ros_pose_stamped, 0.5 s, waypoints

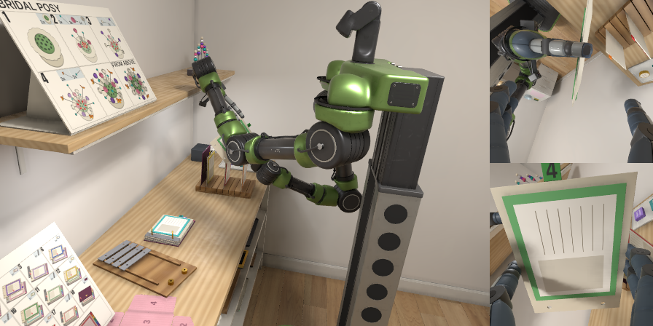R 464 -296 308, 65 -76 3, -45 -42 -79, 126, tips 0 -73 145, 12 72 146, -12 72 147. L 469 -287 422, -56 -25 -79, 55 -83 -13, 126, tips 0 79 143, 12 -77 145, -12 -77 145. Base. Camera 155 1094 760, 17 -92 -36, -98 -20 6
right_pose: {position: {x: 0.4644, y: -0.2962, z: 0.3085}, orientation: {x: -0.441, y: 0.540, z: -0.716, w: 0.018}}
right_gripper: {position: 0.1261}
right_thumb: {thumb_x: 0.0000, thumb_y: -0.0735, thumb_z: 0.1452}
right_index: {index_x: 0.0115, index_y: 0.0718, index_z: 0.1463}
right_middle: {middle_x: -0.0115, middle_y: 0.0722, middle_z: 0.1467}
left_pose: {position: {x: 0.4685, y: -0.2866, z: 0.4224}, orientation: {x: 0.899, y: 0.293, z: -0.323, w: 0.035}}
left_gripper: {position: 0.1261}
left_thumb: {thumb_x: 0.0000, thumb_y: 0.0792, thumb_z: 0.1433}
left_index: {index_x: 0.0115, index_y: -0.0772, index_z: 0.1446}
left_middle: {middle_x: -0.0115, middle_y: -0.0771, middle_z: 0.1445}
base: {forward: 0.0000, left: 0.0000, turn_left: 0.000}

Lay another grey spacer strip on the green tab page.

right_pose: {position: {x: 0.5281, y: -0.2200, z: 0.2092}, orientation: {x: -0.571, y: 0.654, z: -0.495, w: 0.032}}
right_gripper: {position: 0.1134}
right_thumb: {thumb_x: 0.0000, thumb_y: -0.0664, thumb_z: 0.1472}
right_index: {index_x: 0.0115, index_y: 0.0659, index_z: 0.1486}
right_middle: {middle_x: -0.0115, middle_y: 0.0643, middle_z: 0.1487}
left_pose: {position: {x: 0.5222, y: -0.1402, z: 0.3997}, orientation: {x: 0.805, y: 0.524, z: -0.240, w: 0.141}}
left_thumb: {thumb_x: 0.0000, thumb_y: 0.0791, thumb_z: 0.1430}
left_index: {index_x: 0.0115, index_y: -0.0777, index_z: 0.1449}
left_middle: {middle_x: -0.0115, middle_y: -0.0769, middle_z: 0.1447}
base: {forward: 0.0000, left: -0.0001, turn_left: 0.000}
